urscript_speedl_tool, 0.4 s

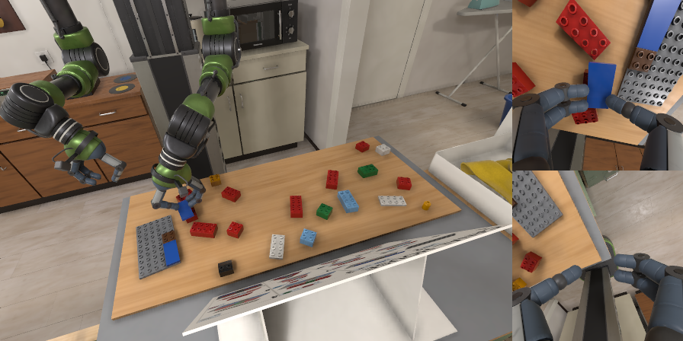R -442 425 498, 0 100 0, -100 0 6, 40, tips 0 -29 130, 12 28 131, -12 28 131. L -239 493 453, -2 100 0, -87 -2 -49, 21, tips 0 19 129, 12 -19 130, -12 -19 130. Camera 547, -6 64 76, 100 9 0

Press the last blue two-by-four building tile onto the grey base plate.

speedl(in_tool([0.000, 0.001, 0.000, 0.00, 0.00, 0.00]), a=5) # right
rq_move(174) # right
set_thumb([0.000, 0.000, 0.000]) # right
set_index([0.000, 0.000, 0.000]) # right
set_middle([0.000, 0.000, 0.000]) # right
speedl(in_tool([-0.021, 0.094, 0.039, -0.01, -0.02, 0.16]), a=5) # left
rq_move(243) # left
set_thumb([0.000, 0.000, 0.000]) # left
set_index([0.000, 0.000, 0.000]) # left
set_middle([0.000, 0.000, 0.000]) # left
